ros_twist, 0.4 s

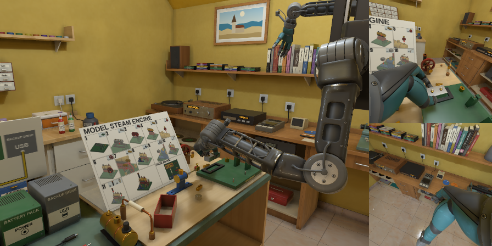R 492 -417 559, 36 33 -87, 4 -94 -34, 96, tips 15 -12 123, 21 106 124, 4 106 125, -13 107 122. L 458 259 120, -2 -64 -77, -100 3 1, 11, tips 15 -28 124, 15 -64 125, 7 -45 63, -10 -42 56. Base. Camera -122 1103 503, 64 -73 -24, -75 -66 1

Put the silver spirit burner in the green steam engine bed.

right_twist: {linear: {x: 0.000, y: 0.000, z: 0.000}, angular: {x: 0.00, y: 0.00, z: 0.00}}
right_gripper: {position: 0.096}
right_thumb: {thumb_x: 0.000, thumb_y: 0.000, thumb_z: 0.000}
right_index: {index_x: 0.000, index_y: 0.000, index_z: 0.000}
right_middle: {middle_x: 0.000, middle_y: 0.000, middle_z: 0.000}
right_ring: {ring_x: 0.000, ring_y: 0.000, ring_z: 0.000}
left_twist: {linear: {x: 0.063, y: -0.111, z: -0.096}, angular: {x: 0.00, y: 0.00, z: 0.00}}
left_gripper: {position: 0.000}
left_thumb: {thumb_x: 0.000, thumb_y: -0.009, thumb_z: -0.005}
left_index: {index_x: 0.000, index_y: 0.010, index_z: -0.005}
left_middle: {middle_x: 0.000, middle_y: 0.000, middle_z: 0.000}
left_ring: {ring_x: 0.000, ring_y: 0.000, ring_z: 0.000}
cmd_vel: {linear: {x: 0.000, y: 0.000}, angular: {z: 0.000}}
